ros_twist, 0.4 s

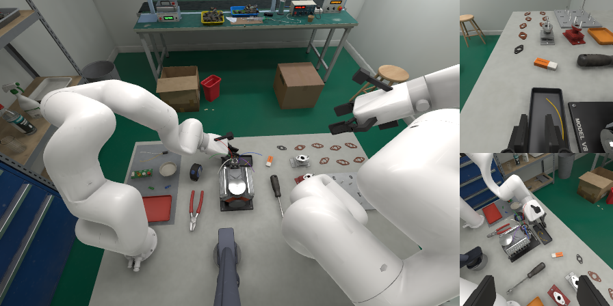R 271 -327 420, 30 65 -70, 83 -54 -14, 89. L 425 -50 65, 0 -82 -57, -100 1 -1, 20. Camera -88 -4 797, 57 -3 -82, -6 -100 0

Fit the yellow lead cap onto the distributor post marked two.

right_twist: {linear: {x: 0.000, y: 0.000, z: 0.000}, angular: {x: 0.00, y: 0.00, z: 0.00}}
right_gripper: {position: 0.089}
left_twist: {linear: {x: -0.027, y: -0.014, z: -0.030}, angular: {x: 0.00, y: 0.02, z: 0.00}}
left_gripper: {position: 0.020}
